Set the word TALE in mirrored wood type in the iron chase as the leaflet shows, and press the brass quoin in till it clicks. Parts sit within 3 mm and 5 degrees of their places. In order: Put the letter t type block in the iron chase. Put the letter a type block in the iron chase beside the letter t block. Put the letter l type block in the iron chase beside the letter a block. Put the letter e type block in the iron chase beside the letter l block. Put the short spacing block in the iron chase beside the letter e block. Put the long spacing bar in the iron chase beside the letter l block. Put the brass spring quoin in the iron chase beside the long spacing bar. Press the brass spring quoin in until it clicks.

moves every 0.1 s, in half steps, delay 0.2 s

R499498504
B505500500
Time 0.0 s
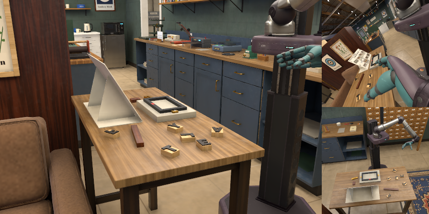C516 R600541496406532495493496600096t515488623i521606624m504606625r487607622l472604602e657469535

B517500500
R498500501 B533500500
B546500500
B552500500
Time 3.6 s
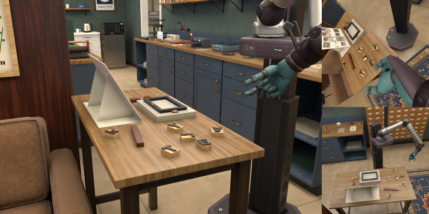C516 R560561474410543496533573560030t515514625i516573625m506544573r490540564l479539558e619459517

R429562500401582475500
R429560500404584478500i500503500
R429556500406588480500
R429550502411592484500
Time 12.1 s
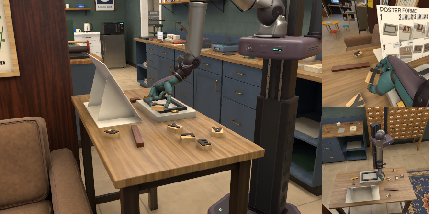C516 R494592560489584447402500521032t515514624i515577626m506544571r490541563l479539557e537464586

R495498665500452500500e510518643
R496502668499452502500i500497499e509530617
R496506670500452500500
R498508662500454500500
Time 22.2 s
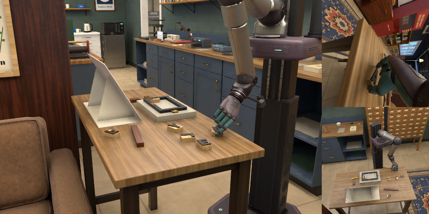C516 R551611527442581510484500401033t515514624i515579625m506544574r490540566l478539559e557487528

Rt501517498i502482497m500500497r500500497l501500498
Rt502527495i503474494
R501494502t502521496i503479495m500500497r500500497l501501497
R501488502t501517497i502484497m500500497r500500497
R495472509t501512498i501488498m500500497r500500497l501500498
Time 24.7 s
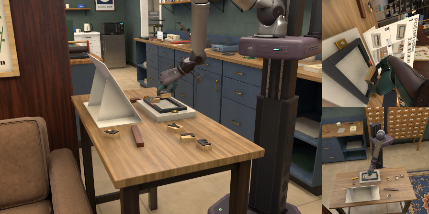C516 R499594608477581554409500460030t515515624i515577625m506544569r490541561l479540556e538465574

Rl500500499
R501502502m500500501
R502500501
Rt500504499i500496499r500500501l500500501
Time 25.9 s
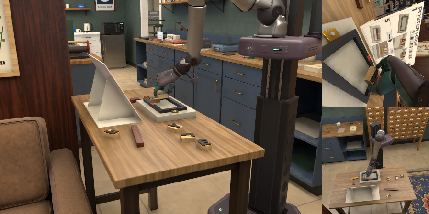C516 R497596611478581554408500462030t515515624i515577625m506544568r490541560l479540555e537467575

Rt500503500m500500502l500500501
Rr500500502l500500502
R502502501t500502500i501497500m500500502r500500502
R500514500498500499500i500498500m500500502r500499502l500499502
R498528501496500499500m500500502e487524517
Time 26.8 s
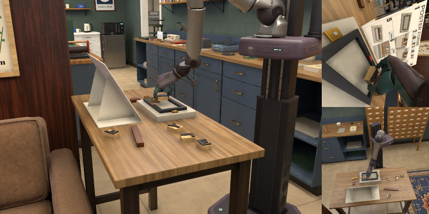C516 R497600611479582553408500462031t515514625i515577626m506544572r490541564l478539557e535471577

R500510508t499502500
R500504508
Rt500501500i500499500
R502500501499500502500t500499500i500501500
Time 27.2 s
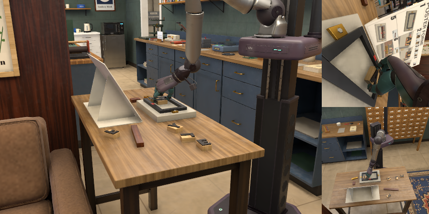C516 R496604612479582553408500462032t515514625i515577626m506544572r491541564l479539558e533474578

Rt500497500i500504500
R504498499498500506500t500495500i500506500
R507496498495500511500
R509494497493500517500t500498500m500500501r500500501l500500501
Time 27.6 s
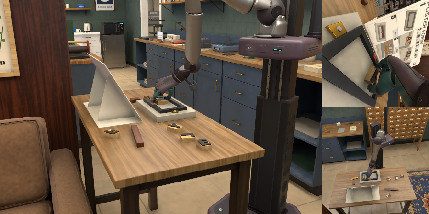C516 R496604612478582553408500462034t515512625i515580626m506544572r490541564l479539558e533474578

R508492494489500522500m500500502
R504490493489500524500t500501500l500500501
R492492491492500521500r500499501l500500501
R480494490
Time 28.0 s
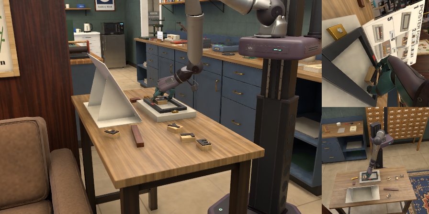C516 R497603611471582549408490462039t515509625i515584626m506544573r491541565l479539559e532477580

R474498490
R473498492
R479498494499500502500
R485498495
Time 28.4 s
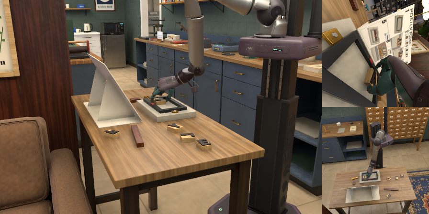C516 R494602609465581547409482463039t515510625i515584626m506544574r491540566l479539559e532478580

hold
hold
hold
hold
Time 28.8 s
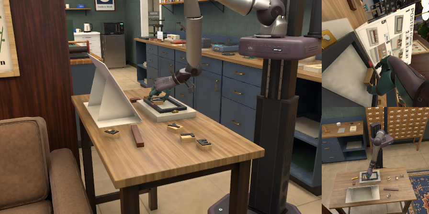C516 R491602608464581547409482463040t515509625i515584626m506544574r491540566l479539559e532478580

R507494504t500502499
R513488506t500498499i500504499
R517472507
R516458501501500498500t500497500
R518452474501502496500
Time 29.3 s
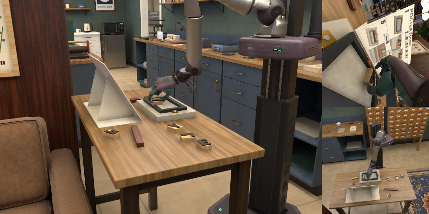C516 R492601609464581547409482463042t515508624i514586625m506544574r491540566l479539559e532477580

R524456438
R533466397503506497500e537454423
R540476366504506495500
R545484348506508493500
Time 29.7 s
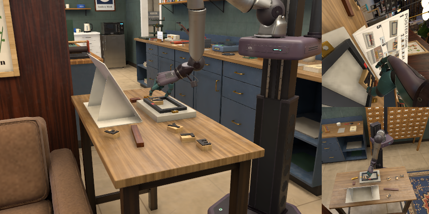C516 R495594602466581548408483464044t515506624i514588625m506544574r491540566l479539559e536469574

R548490343504510493500
R548494343504510493500
R548496343504510493500e565486400
R547500343505510491500e564492410
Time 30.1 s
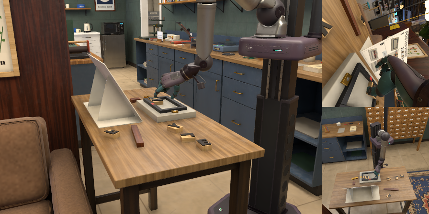C516 R502592577471581552406487468044t515506624i514588625m506544574r491540566l479539559e546464555

R547502343505510491500e559498421
R547504343505510491500e552506430
R547506343505510491500
R546510345505510491500
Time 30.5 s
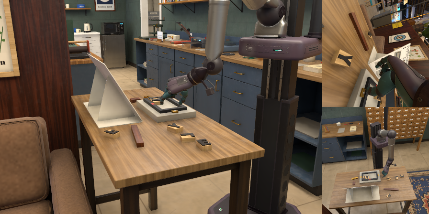C516 R511592548479580556404493473044t515506624i514588625m506544574r491540566l479539559e555463542

R545516348505510491500
R543522361502510492500
R538526378502508492500
R530530407
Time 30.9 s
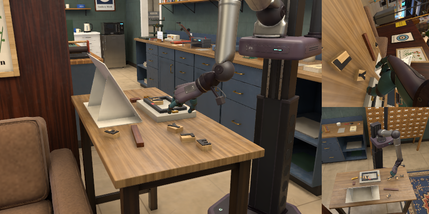C516 R518595524485580558402498478044t515506624i514588625m506544574r491540566l479539559e561468533

R521532435501504496500
R513528464
R505520485
R501510496
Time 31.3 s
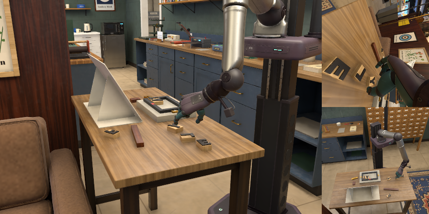C516 R521599513488579560402500481044t515506624i514588625m506544574r491540566l479539559e562476528

hold
hold
hold
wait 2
R496498505
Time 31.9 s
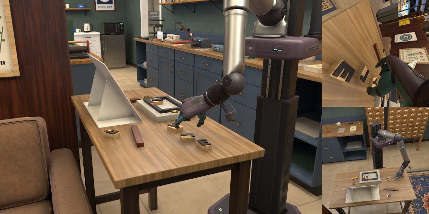C516 R521601512488580559402500481044t515506624i514588625m506544574r491540566l479539559e562478527

hold
hold
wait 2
R501518502
R501536502
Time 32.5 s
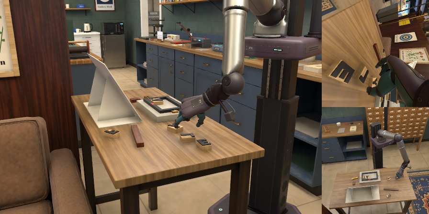C516 R521601513488580559402500481044t515506624i514588625m506544574r491540566l479539559e562478527

R502552501
R499554502t500506500i500493500
R499544502
R499530502t500506500i500493500
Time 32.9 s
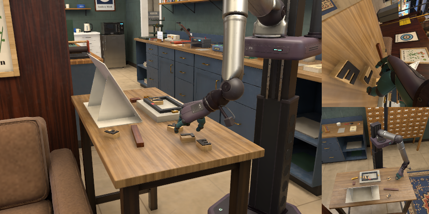C516 R521608512489580560402500481043t515507624i514586625m506544574r491540566l479539559e561484526

Rt500504500i500495500
Rt500503500
Rt500503500
Rt501506500i501493500
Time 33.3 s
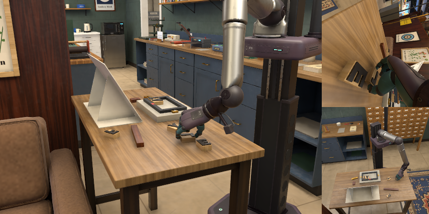C516 R521611512488580559402500481032t514514624i514578625m506544574r491540566l479539559e561487525

Rt501516498i502484498m500500497r500500497l500500498
Rt502525495i503475494
R501496504t502521496i503479496m500500497l501500497
R501488504t501518497i502482497m500500497r500500497
R499472510t501513498i501487498m500500497l501501498
R496454520t501509499i501490499m500500497r499500497l500500498
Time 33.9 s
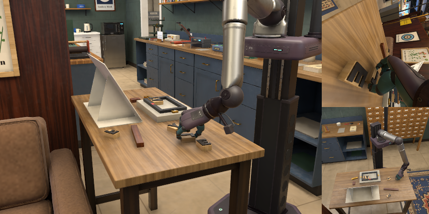C516 R521611512488580559402500481029t515516624i515576625m506544571r491540563l479539557e561487525

R492438541t501507499i501492499m500500497r499500497l500500498
R485428571500498500500t500505500i500494500m500500497l500500498
R478430602500496500500t500504500i500495500r500501499l500501499
R471438627500492500500t500503500i500496500m500500501r500502500
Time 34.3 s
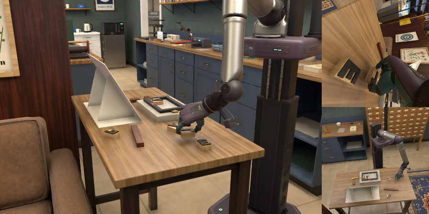C516 R520604516488580559402500480030t515515624i515577625m506544567r490540560l479540554e560478528

R470452645500492500500i500497500m500500503r500501502l500500501
R467464655500490500500t500503500m500500504l500499502
R468474657502490501500i500498500m500500503r500500503l501499503
R467482659502490501500t500502500m500500503
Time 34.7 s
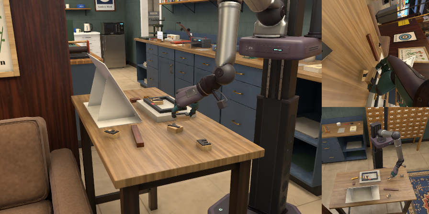C516 R516595536485580559403500476031t515514624i515577626m506544568r490541560l478540554e558465537

R467488659501490498500r500500502
R467492661501490498500m500500502l500500501e450486579
R467496661500490500500r500500501l500500501e442494591
R467500661500490500500r500500501
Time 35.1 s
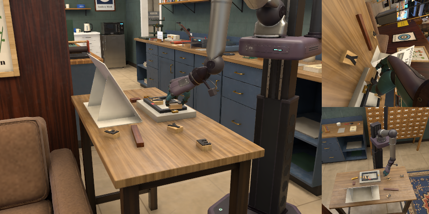C516 R509592564482579558405500470031t515514625i515577626m506544571r490541563l479539557e553461547

R470506652500490500500m500500501l500500501
R473510640500490500500t500502500r500500501
R478514617500492500500
R483516591500494500500
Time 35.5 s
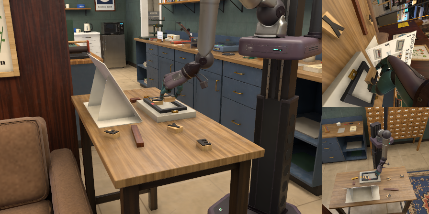C516 R504592589479579557406500465031t515514625i515577626m506543572r490541564l478539558e543462563

R489516559
R494514534499498502500
R497510516
R500504506
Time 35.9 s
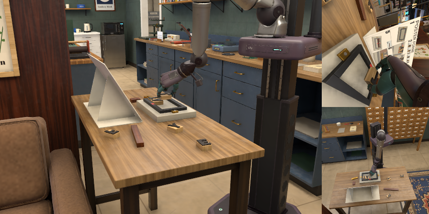C516 R501595601478579557407500463032t515514625i515577626m506543573r490541564l478539558e538465572

hold
hold
hold
hold
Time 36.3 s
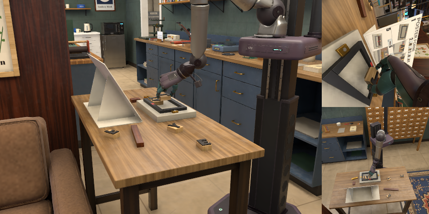C516 R501596602477579556407500462032t515514625i515577626m506543573r490541564l478539558e538466573

hold
R504498499
hold
hold
R502500499
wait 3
R501514502
R499530502
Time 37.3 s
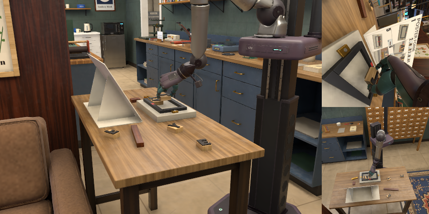C516 R501596601477579556407500462032t515514625i515577626m506543573r490541564l478539558e538466572

R499540502
R499538502498498499500e483538509
R501530504e486528513
R500520508e490518514
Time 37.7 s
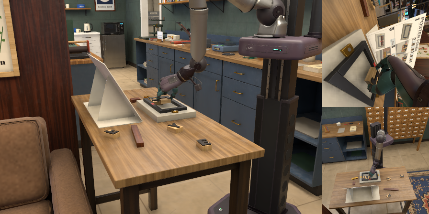C516 R501602602477580556407500462032t515514625i515577626m506543573r490541564l478539558e536471572

R498512508500500500500e493512508
R498504508t500501500i500499500
hold
R501500502t500499500i500501500
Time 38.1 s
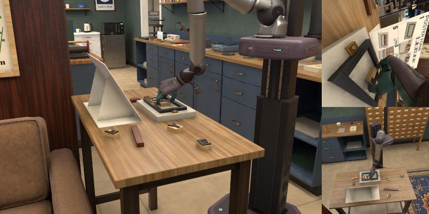C516 R500604603477580556408500462032t515514625i515577626m506543573r490541564l478539558e534474574

R504498499499500502500t500497500i500503500
R504498499498500506500t500494500i500506500
R507496496495500511500t500495500i500506500m500500501r500500501l500500501
R507494496493500517500t500499500
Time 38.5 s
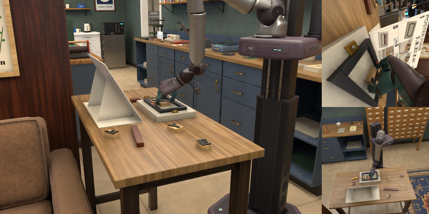C516 R500604603476580556408499462036t515511625i515580626m506544573r490541564l478539558e534474574

R508492494491500522500m500500501
R504490493491500524500i500500499m500500501
R492492491492500521500r500499501
R481496492
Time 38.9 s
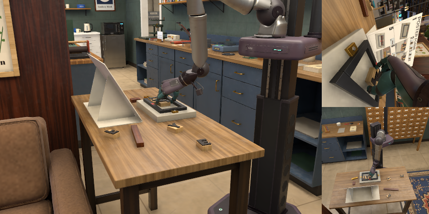C516 R501603601467579552408486462039t515510625i515584625m506543574r490541565l478539559e533477575

R473498492
R473498492
R477498493
R485498495
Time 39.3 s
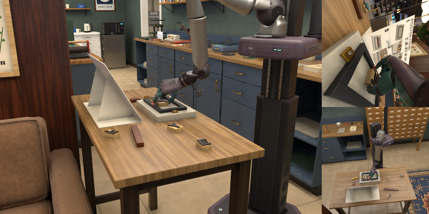C516 R497602600464578551409482463039t515510625i515584625m506543574r490540566l478539559e532478575

R490498497
hold
hold
Rt500502500
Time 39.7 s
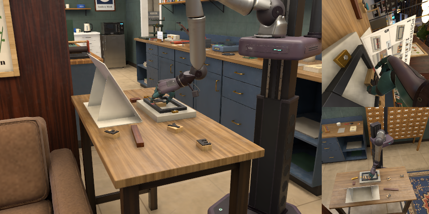C516 R495602599464578551409482463040t515509625i515584625m506543574r490540566l478539559e533478575

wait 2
R507496504
R513488506t500499499i500504500
R517472507t500498499
R516458501500498500500t500497500
R523452471501490498500
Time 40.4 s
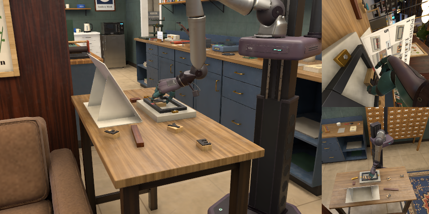C516 R496600600464578551409482463042t515508624i515587625m506543574r490540566l478539559e533477575

R532456434501480498500e524452474
R547466391503464497500e526462455
R557476363504448495500
R564484346504436493500
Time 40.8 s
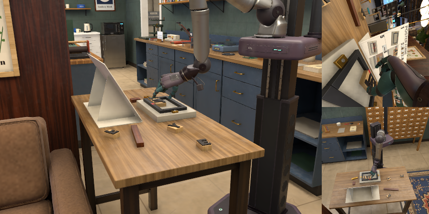C516 R501593589459578546414484451044t515507624i515588625m506543574r490540566l478539559e536469572

R566490342504430493500
R566494340506428495500
R566496340506426495500e534488441
R566498340507424496500e535488444
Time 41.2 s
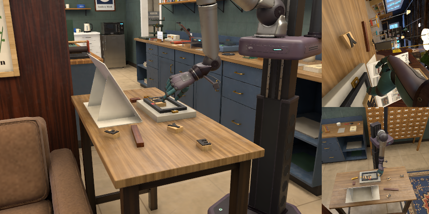C516 R511592562447579531438489422044t515507624i515588625m506543574r490540566l478539559e542466561

R565500342507424496500
R565502342507424496500
R564506342507424498500
R564510342507424498500
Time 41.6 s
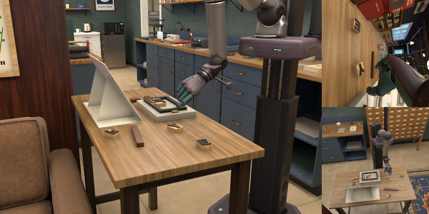C516 R519592539440579513471493405044t515507624i515588625m506543574r490540566l478539559e548464552

R561514345506426500500
R555520356506432500500
R548526372506442500500
R537530403504458501500
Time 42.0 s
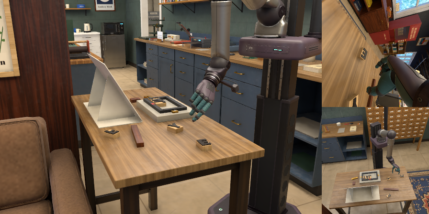C516 R529594512440579491512498401044t515507624i515588625m506543574r490540566l478539559e554464543

R527532431502472501500
R516526461
R510520482
R504510495
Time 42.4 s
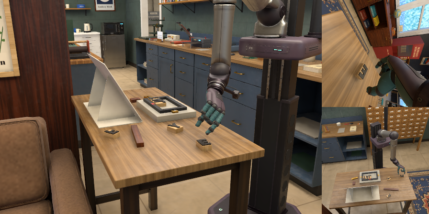C516 R534599498442579481531500405044t515507624i515588625m506543574r490540566l478539559e555469538

hold
hold
hold
hold
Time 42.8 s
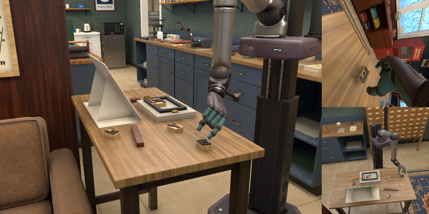C516 R535601497442579480532500405044t515507624i515588625m506543574r490540566l478539559e555470537

hold
R499498504
hold
hold
R499498504
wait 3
R501518502e490518499
R502536501
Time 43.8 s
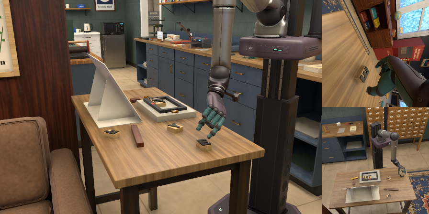C516 R534601497442579480532500405044t515507624i515588625m506543574r490540566l478539559e555470537

R500552500
R499556502t500505500i500494500
R499544502
R501530502500498500500i500494500
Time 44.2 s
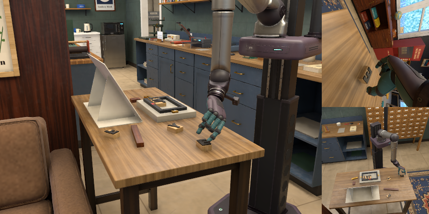C516 R534606497442579480532500405044t515507624i515587625m506543574r490540566l478539559e553477536

Rt500504500i500494500
hold
Rt500503500
Rt500503500
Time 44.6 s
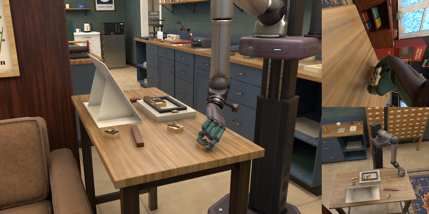C516 R535611497443579480532500405034t515512624i515579625m506543574r490540566l478539559e552481535

Rt501508499i501491499m500500499r500501499
Rt501517497i502481497m500500497r500500497l501500498
R501494502t502524495i503474494
R501486504t501520497i502479496m500500497r500500497l501501497
R499470512500502500500t501517498i502483497m500500497r500500497
R493450523500504500500t501512498i502488498m500500497r500500497l501500498
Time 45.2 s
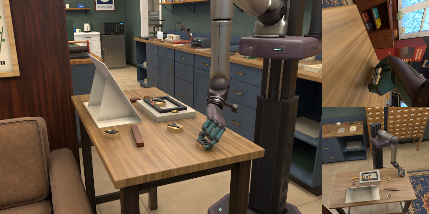C516 R535611497443579480532500405029t515515624i515575625m506544571r490540564l479539557e552480535

R486436548500514500500t500509499i501491499m500500497r500500497l500500498
R477428577500526500500t500507499i500493499m500500497r500500497l500500498
R468432609500544500500t500505500i500495500m500500497r500501498l500500498
R461442632500558500500t500504500i500496500m500501499l500501499
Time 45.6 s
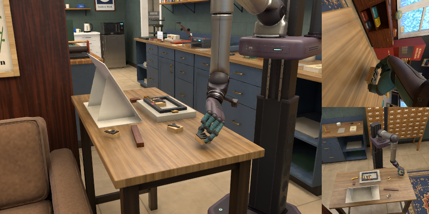C516 R533602503441579484527500404030t515515624i515576625m506544567r490540560l479540554e553471539

R454454649500570500500t500503500m500500501r499501501l500500501
R450466656502576501500i500497500m500500503r499501502l500500502
R448476662502580501500t500503500m500500503r500500503l500499502e484482541
R448484662502580501500m500500503l500499502e479490542
